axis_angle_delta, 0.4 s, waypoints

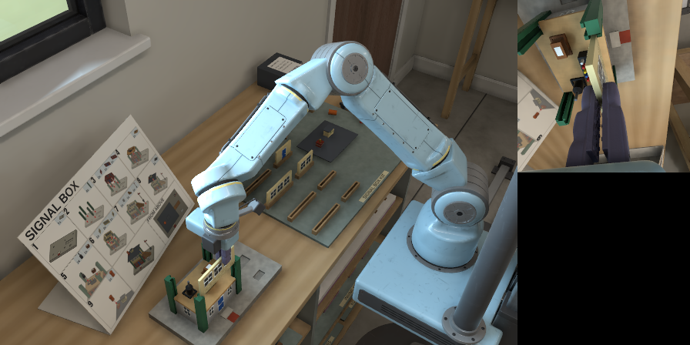R 392 418 184, 0 0 -100, -100 0 0, 4. Base. Camera -74 943 1062, 43 -60 -68, -82 -58 0

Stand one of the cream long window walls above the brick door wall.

position: 0.0 0.0 -2.9; gripper: 0.0
base: 0.0 0.0 0.0
